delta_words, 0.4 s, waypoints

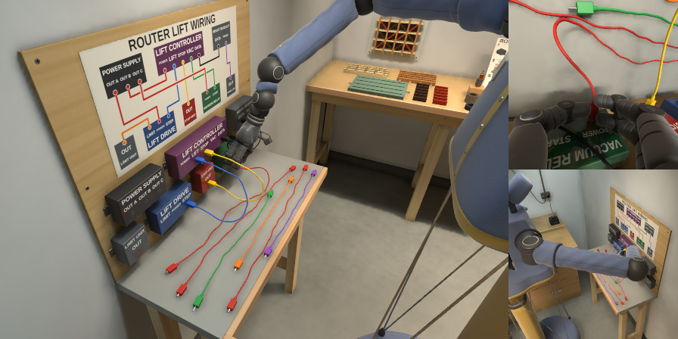R -70 676 976, -38 92 -14, -42 -30 -86, 5, tips 0 -15 159, 15 10 163, -15 15 162. Base. Camera 768, 0 58 81, 100 0 0

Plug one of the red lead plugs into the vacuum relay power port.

R left 13 away 7 tipaway 0 close 5t500527480i500474481m500474483 B500500500
